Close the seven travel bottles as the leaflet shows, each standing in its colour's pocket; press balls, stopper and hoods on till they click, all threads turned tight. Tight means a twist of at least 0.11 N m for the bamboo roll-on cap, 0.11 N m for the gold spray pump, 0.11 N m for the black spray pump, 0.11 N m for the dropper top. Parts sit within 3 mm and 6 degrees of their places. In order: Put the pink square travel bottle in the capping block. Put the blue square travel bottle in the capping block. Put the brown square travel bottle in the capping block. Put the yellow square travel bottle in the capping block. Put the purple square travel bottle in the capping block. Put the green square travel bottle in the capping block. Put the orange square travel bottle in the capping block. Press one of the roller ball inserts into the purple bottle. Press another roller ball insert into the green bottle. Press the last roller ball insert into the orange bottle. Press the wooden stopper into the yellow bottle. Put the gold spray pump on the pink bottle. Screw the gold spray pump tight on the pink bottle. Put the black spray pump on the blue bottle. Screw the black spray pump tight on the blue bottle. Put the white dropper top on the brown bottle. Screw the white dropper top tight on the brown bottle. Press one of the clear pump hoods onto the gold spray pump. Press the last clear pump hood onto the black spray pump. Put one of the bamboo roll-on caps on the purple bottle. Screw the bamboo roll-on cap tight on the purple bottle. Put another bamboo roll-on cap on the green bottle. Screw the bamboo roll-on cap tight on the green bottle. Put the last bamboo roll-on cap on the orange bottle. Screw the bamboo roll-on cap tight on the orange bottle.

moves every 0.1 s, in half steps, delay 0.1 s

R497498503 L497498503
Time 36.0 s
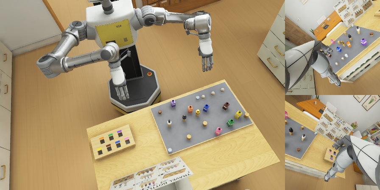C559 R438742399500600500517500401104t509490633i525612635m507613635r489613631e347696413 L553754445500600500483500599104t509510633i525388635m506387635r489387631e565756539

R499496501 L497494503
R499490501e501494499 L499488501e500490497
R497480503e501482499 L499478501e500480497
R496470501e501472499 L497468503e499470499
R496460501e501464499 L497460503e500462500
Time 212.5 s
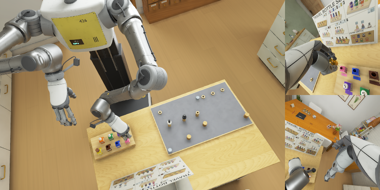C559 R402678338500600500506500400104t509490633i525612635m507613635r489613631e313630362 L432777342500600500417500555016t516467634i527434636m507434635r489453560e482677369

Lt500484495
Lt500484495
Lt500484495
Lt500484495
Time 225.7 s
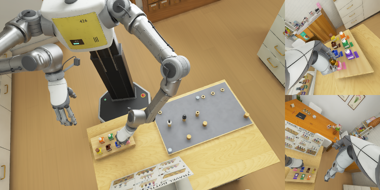C559 R402678338500600500505500400104t509490633i525612635m507613635r489613631e313631362 L431793342501600499589500547016t516467634i526434635m507435635r489454560e508683384

L500500503501612501500t501489497i499506498m500504498
L499500501501600501500t500497499i500502499m500501499
L499498501503572500500t500501500i500499500m500499500
L500498503503512500500
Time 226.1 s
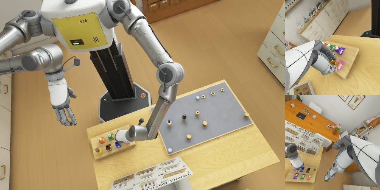C559 R402678338500600500505500400104t509490633i525612635m507613635r489613631e313631362 L432793342500600499595500470017t516467634i526433635m507434634r489453560e500691382

L500498503501454499500t500501500
L501500504501412499500i500499500m500499500
L501498504500390500500t500503500i500497500m500497500
L500498503499382501500i500496500m500497500
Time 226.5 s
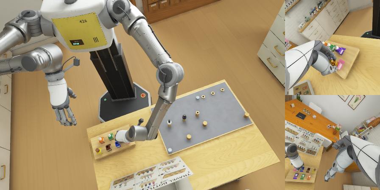C559 R402678338500600500506500400104t509490633i525612635m507613635r489613631e313631362 L432793342501600501599500489021t515469634i526432635m507432635r489453560e503690383

L496496501499382501500i500498500
L493496501499382501500t500499500
L494494500497382500500t500499500i500499500m500498500r500502504
L500496500497380500500r500503507e465504478
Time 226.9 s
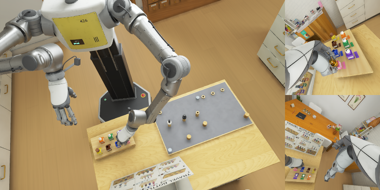C559 R402678338500600500505500400104t509490633i525612635m507613635r489613631e313631362 L432793341499600501575500566026t515471634i526429635m507429635r489453560e506681382

L504498504499382499500
L505502509500382497500
L503500506499382496500r500500502e442560486
L500500506500382494500
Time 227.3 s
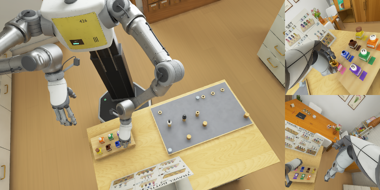C559 R402678338500600500506500400104t509490633i525612635m507613635r489613631e313631362 L432793341497600501501499600027t515471634i526428635m507428635r489456567e500685379

L496498504500386494500t500498500i499501500m500501500r500500504e431560488
L497500506502400496500t501495500i499504500m500504500
L497498506500422497500e448540494
L498498504500454497500t501496500i500504500m500504500
